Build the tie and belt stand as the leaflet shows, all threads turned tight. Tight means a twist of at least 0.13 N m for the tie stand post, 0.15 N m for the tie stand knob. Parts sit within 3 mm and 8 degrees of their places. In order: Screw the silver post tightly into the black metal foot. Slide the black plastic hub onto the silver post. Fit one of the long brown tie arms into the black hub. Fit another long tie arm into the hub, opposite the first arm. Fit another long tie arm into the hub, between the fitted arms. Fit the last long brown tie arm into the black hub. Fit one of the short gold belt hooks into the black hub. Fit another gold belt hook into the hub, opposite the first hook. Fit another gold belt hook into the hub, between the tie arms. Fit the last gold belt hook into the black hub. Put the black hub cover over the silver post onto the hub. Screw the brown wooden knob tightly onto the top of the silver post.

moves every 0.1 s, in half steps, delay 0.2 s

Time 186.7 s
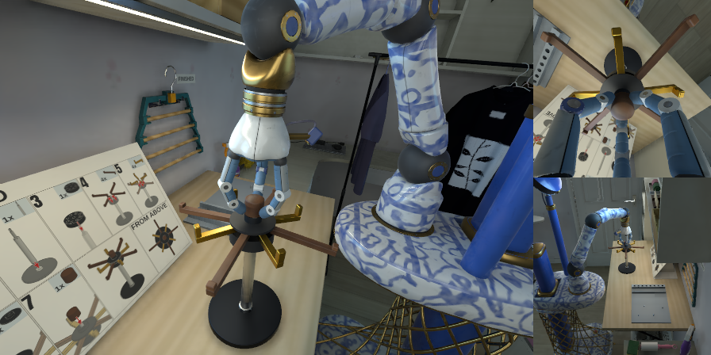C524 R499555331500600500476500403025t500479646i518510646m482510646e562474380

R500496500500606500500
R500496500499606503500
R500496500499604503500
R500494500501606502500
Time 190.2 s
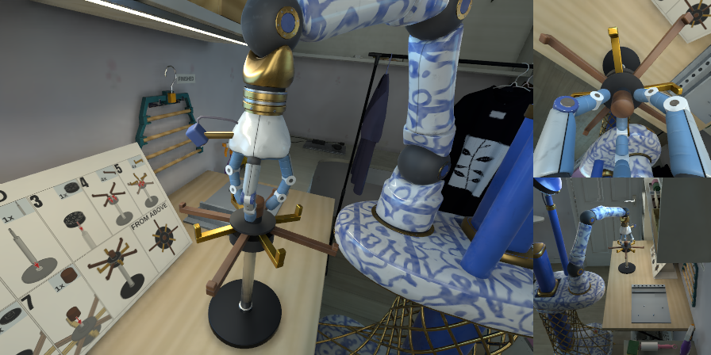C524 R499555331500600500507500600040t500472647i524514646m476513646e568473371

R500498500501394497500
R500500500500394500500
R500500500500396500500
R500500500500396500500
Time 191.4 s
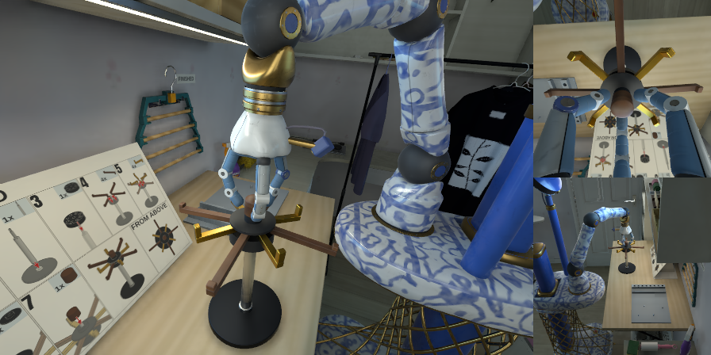C524 R498554331500600500431500428040t500472647i525514646m476514646e563474378

R500500500502396499500
R502500499501396497500
R500500500499394498500
R498500501500394500500
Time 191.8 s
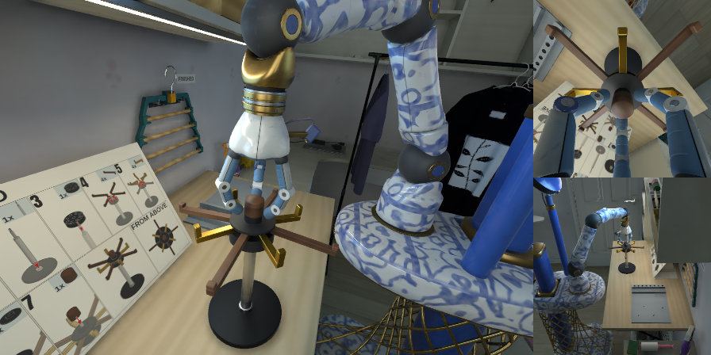C524 R499555331500600500504500400040t500472647i525514646m476514646e561475381

R500500500502396499500t500503500i498499500m502499500
R500500500502396499500t500505500i496498500m504498500
R500500500499394498500t500505500i496498500
R501500502501394497500t500505500i496498500m504498500
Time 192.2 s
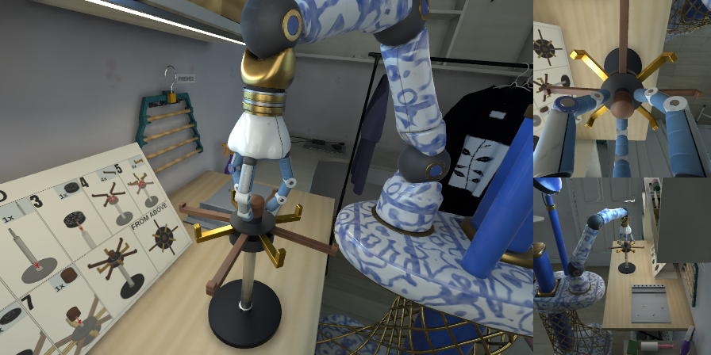C524 R498555331500600500575500434039t500473647i524514646m476513646e559476384

R500500500502404499500t500505500i496498500m503498500e482510522
R500500500500440500500t500501500i498499500m500501500
R500500500500486500500t500504498i495497498m505498498
R502500499500542500500t500508496i491495495m510495495
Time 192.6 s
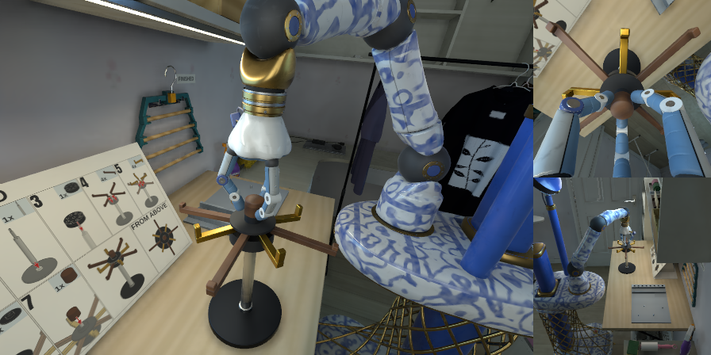C524 R499555331500600500600500507029t500479647i520511647m480511646e555478388

R502498499498586501500t500507497
R500498500499604503500t500507497i490496496m508494496
R500498500499606503500t500508497i489496496m509493496
R502496499498604501500t500509496i488495495m511492495
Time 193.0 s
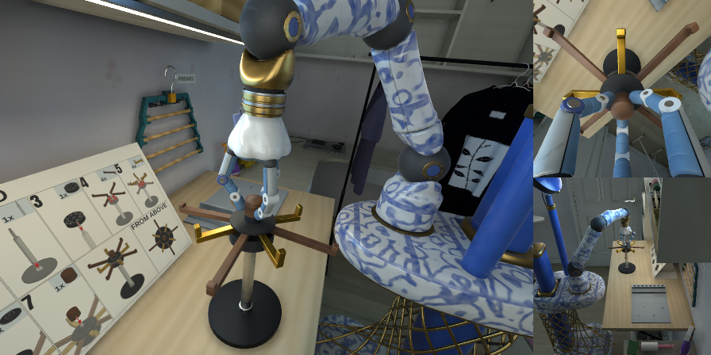C524 R498555331500600500599500483026t500480646i519510646m482511646e556477387

R500496500498606501500i487495495
R500496500500606500500i487495494
R500496500501604502500m511492494
R499496498499604503500
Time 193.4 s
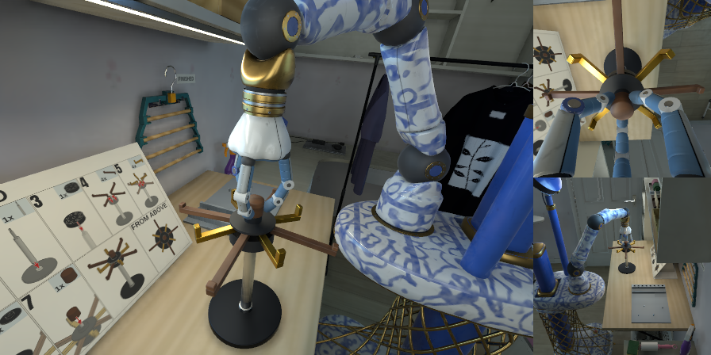C524 R499555331500600500555500416025t500480646i518510646m482511646e559475384

R500496500499606503500
R500496500498606501500
R500496500498606501500
R498496501501606502500t500510496i488496495
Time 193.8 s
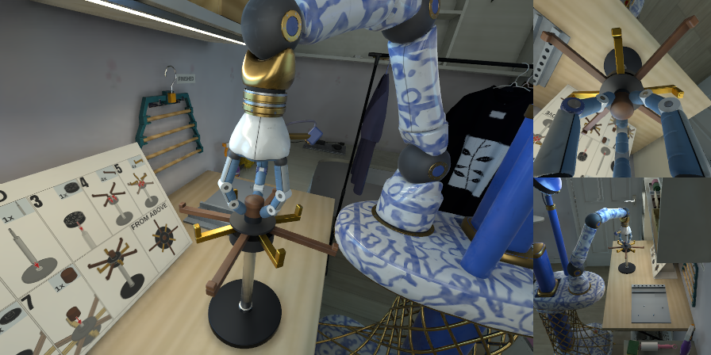C524 R499555331500600500477500403025t500480646i518510646m481511646e562474380

R498496501501606502500
R498496501498606501500
R499496503498606501500
R499496503501606502500
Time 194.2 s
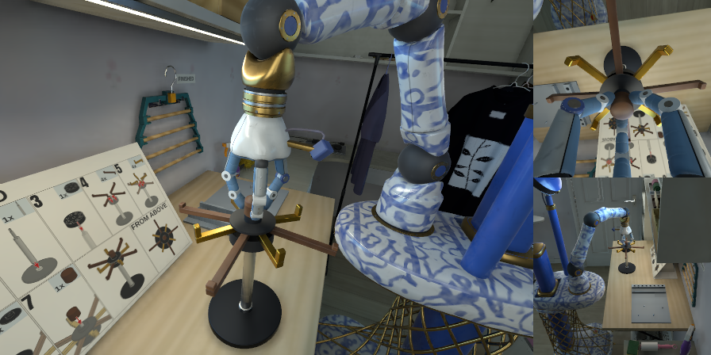C524 R499555331500600500414500450025t500480646i518509646m481510646e563474377

R501494502501604502500
R501494502499604503500i487497494
R501496502499606503500
R501494502498606501500
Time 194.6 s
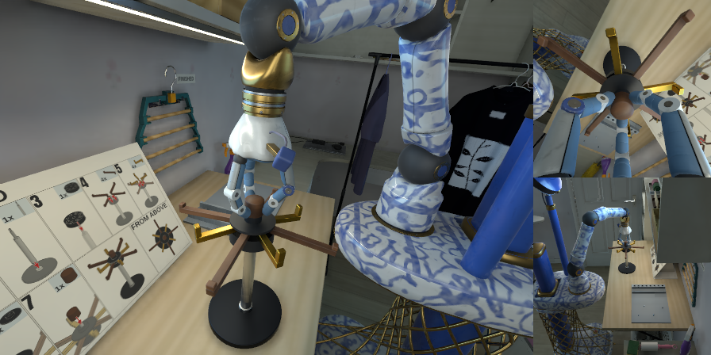C524 R499555331500600500404500529025t500480646i518510646m481511646e565473375

R501494502500606500500
R501494502500606500500
R501494502501604502500
R503494501501604502500
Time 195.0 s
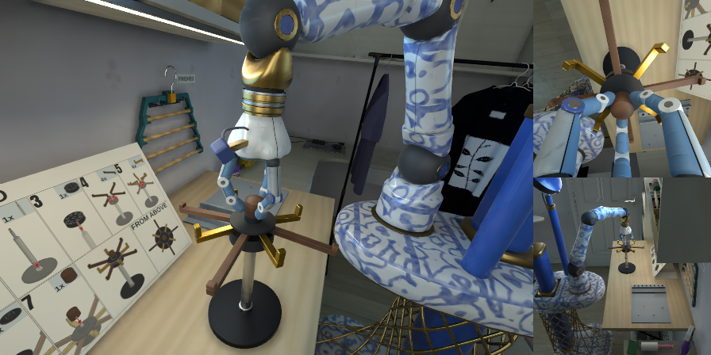C524 R498555331500600500455500589025t500480646i518510646m481510646e566473372

R503494501498598501500
R503494501498560501500
R503494501500520500500
hold
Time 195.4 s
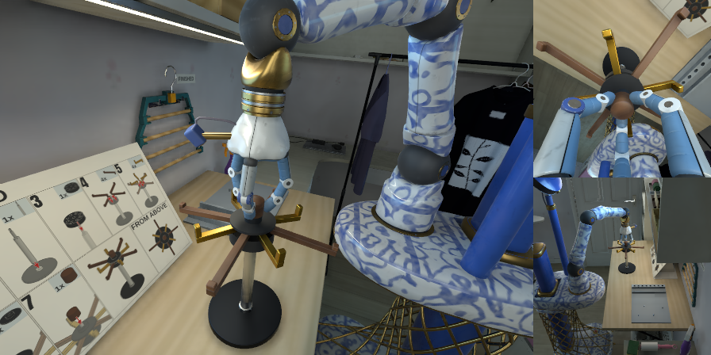C524 R498555331500600500532500595025t500480646i518510646m481511646e568473370

hold
Rt500505498i494498497m506496497
Rt500501500i499500500m501500500
Rt500499500i501500500m499500500
Rt500498500i501501500m499501500
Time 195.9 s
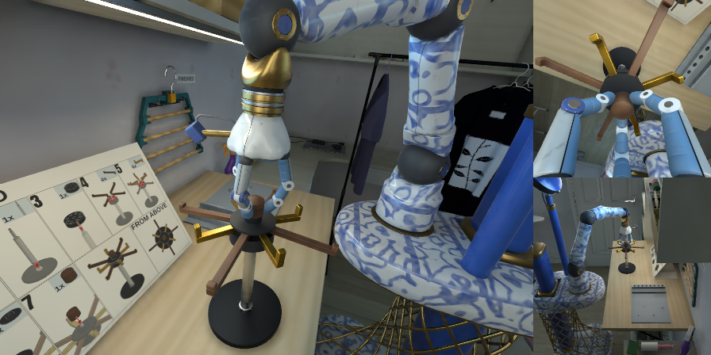C524 R498555331500600500540500592026t500480646i518510646m481511646e568473370

Rt500498499i501501499m498501499
Rt500498500i502502500m497502500
Rt500495500i504503500m496502500
hold
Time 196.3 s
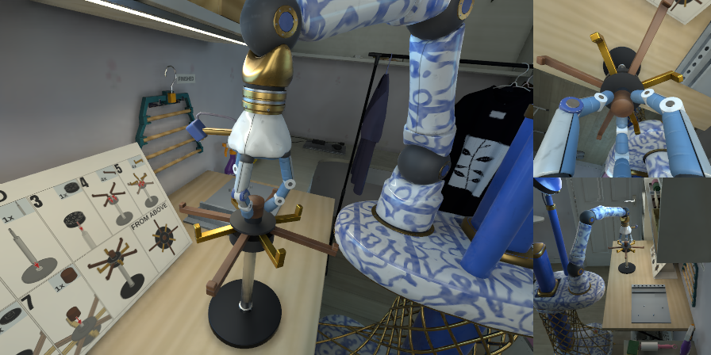C524 R498555331500600500540500592030t500477647i520511646m480511646e568473370

hold
Rm499501501
Rt500499500
hold
